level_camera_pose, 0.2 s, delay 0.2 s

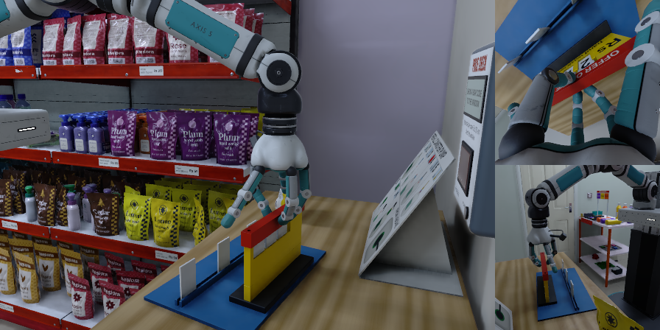R 56 239 663, 0 100 0, 86 0 -51, 21, tips 0 -18 147, 111 -36 131, 11 15 147, -11 16 147, -112 -36 130. Base. Camera 380, 0 22 98, 100 0 0
R514560416500600500586500449021t500500500i500500500m500500500r500500500l500500500 B500500500

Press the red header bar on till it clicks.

R514560416500600500586500449002t500517490i497501503m491487492r509487492l505502504
